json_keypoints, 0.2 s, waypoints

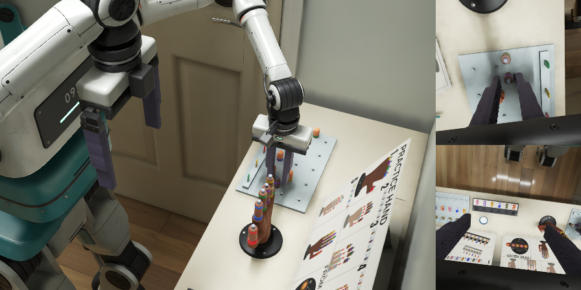R 360 -139 477, 0 0 -100, 0 100 0, 128. L 477 277 46, 0 0 -100, -100 -1 0, 27. Base. Camera 729 -650 1094, -29 65 -70, 92 40 -1
{"right": {"points": [359.7, -138.7, 596.9, 359.7, -212.8, 476.9, 359.7, -64.8, 476.8]}, "left": {"points": [477.2, 276.6, 165.5, 453.7, 276.3, 45.6, 500.3, 276.9, 45.5]}, "base": [0.0, 0.0, 0.000]}

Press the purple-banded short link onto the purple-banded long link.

{"right": {"points": [359.9, -138.8, 596.9, 359.9, -212.8, 476.9, 359.9, -64.8, 476.9]}, "left": {"points": [477.0, 276.7, 150.2, 453.8, 276.2, 30.2, 500.4, 276.8, 30.2]}}
